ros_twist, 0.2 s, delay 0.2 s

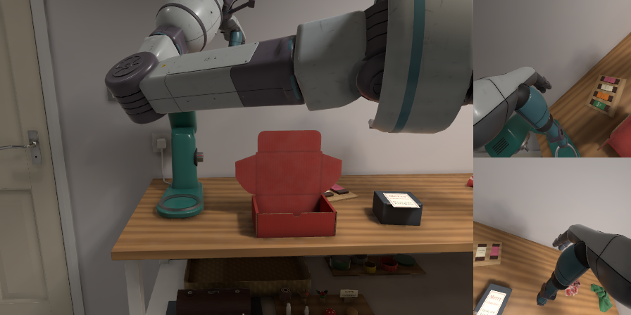R 684 -12 479, 0 0 -100, 100 0 0, 119, tips 21 -14 152, 30 130 154, 6 130 155. L 591 595 475, 1 -1 -100, -100 0 -1, 119, tips 21 14 152, 30 -130 154, 6 -130 154. Base. Camera -600 311 506, 94 22 -26, 23 -97 -1

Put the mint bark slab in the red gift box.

right_twist: {linear: {x: 0.000, y: 0.000, z: 0.000}, angular: {x: 0.00, y: 0.00, z: 0.00}}
right_gripper: {position: 0.119}
right_thumb: {thumb_x: 0.000, thumb_y: 0.000, thumb_z: 0.000}
right_index: {index_x: 0.000, index_y: 0.000, index_z: 0.000}
right_middle: {middle_x: 0.000, middle_y: 0.000, middle_z: 0.000}
left_twist: {linear: {x: 0.000, y: 0.000, z: 0.000}, angular: {x: 0.00, y: 0.00, z: 0.00}}
left_gripper: {position: 0.119}
left_thumb: {thumb_x: 0.000, thumb_y: 0.000, thumb_z: 0.000}
left_index: {index_x: 0.000, index_y: 0.000, index_z: 0.000}
left_middle: {middle_x: 0.000, middle_y: 0.000, middle_z: 0.000}
cmd_vel: {linear: {x: 0.215, y: -0.137}, angular: {z: 0.34}}
